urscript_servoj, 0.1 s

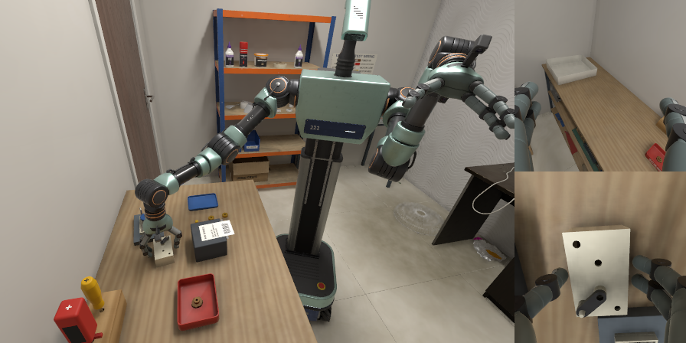R joints 42 32 43 23 -89 34, 565 -542 34, 1 0 -100, 54 -84 0, 70, tips 0 -44 146, 12 43 146, -12 42 147. L joints 63 -16 113 -2 -104 90, 635 117 606, 92 -24 -31, -21 -97 12, 126, tips 0 75 145, 12 -74 147, -12 -74 147. Torso joints 752. Base. Camera 1101 -140 724, -84 -14 -52, -19 98 5
servoj([0.7346, 0.5584, 0.7498, 0.4057, -1.5571, 0.5976]) # right
rq_move(114) # right
set_thumb([0.000, -0.044, 0.146]) # right
set_index([0.012, 0.043, 0.146]) # right
set_middle([-0.012, 0.042, 0.147]) # right
servoj([1.1031, -0.2794, 1.9656, -0.0336, -1.8201, 1.5663]) # left
rq_move(0) # left
set_thumb([0.000, 0.075, 0.145]) # left
set_index([0.012, -0.074, 0.147]) # left
set_middle([-0.012, -0.074, 0.147]) # left
set_torso([0.752])
set_base([0.000, 0.000, 0.0000])

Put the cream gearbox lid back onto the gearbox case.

rq_move(130) # right
set_thumb([0.000, -0.040, 0.146]) # right
set_index([0.012, 0.038, 0.146]) # right
set_middle([-0.012, 0.038, 0.147]) # right
set_base([0.000, 0.000, -0.0001])
